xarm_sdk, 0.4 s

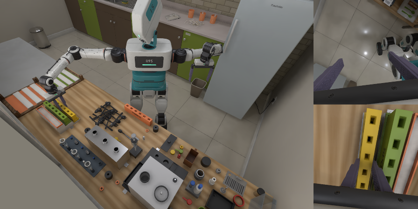R 311 -666 76, 1 1 -100, 78 -63 0, 33. L 199 380 264, 0 0 -100, 0 -100 0, 128. Base. Camera 1124 -10 1016, -66 6 -75, 4 100 4
right.set_servo_cartesian([311.2, -666.3, 76.2, 179.9, -0.5, 51.3])
right.set_gripper_position(221)
left.set_servo_cartesian([199.5, 379.5, 263.7, 180.0, 0.0, 0.1])
left.set_gripper_position(850)
base.move(0.0, 0.0, 0.0)

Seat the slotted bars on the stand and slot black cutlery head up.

right.set_servo_cartesian([311.6, -666.9, 71.8, 179.8, -0.5, 51.3])
right.set_gripper_position(3)
left.set_servo_cartesian([199.4, 379.7, 263.7, 180.0, 0.0, 0.1])
